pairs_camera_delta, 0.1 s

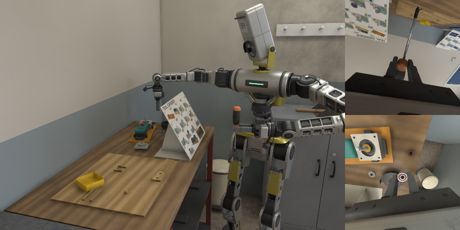R -100 -46 1875, 1 96 27, -11 -27 96, 25. L 270 54 1162, -99 -4 16, -16 27 -95, 26. Base. Camera 584, -1 -96 -27

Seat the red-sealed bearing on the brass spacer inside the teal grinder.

R: position x=-22 y=+2 z=-27 rotation rx=-0.8 ry=-23.4 rz=-6.8 grip=-10 | L: position x=+0 y=+0 z=+0 rotation rx=+0.0 ry=+0.1 rz=+0.0 grip=-26
